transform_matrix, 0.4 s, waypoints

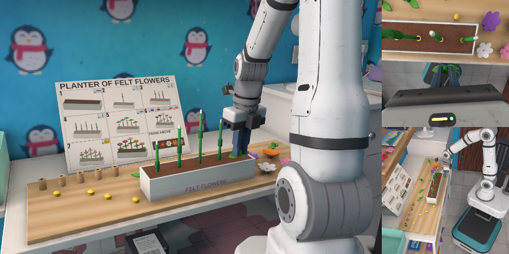R 116 -372 131, 4 -7 -100, -85 -53 0, 15. Base. Camera 269 420 454, -2 -95 -31, -100 2 1
matrix: 0.527 -0.849 0.044 0.116 -0.846 -0.529 -0.067 -0.372 0.080 -0.002 -0.997 0.131; gripper: 0.015
base: 0.000 0.000 0.000

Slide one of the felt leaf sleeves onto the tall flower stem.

matrix: 0.663 -0.737 0.129 0.146 -0.725 -0.675 -0.136 -0.378 0.188 -0.004 -0.982 0.221
